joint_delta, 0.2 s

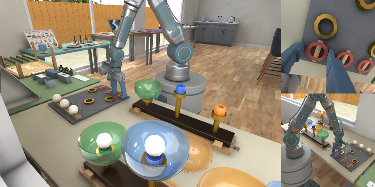R joints 11 27 131 -15 18 159, 433 -98 26, 5 -9 -99, 42 -90 10, 68. Torso joints 119. Base. Camera 737 805 484, -43 -79 -44, -88 47 1

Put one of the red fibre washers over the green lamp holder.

R499502501497496504500 B500500500
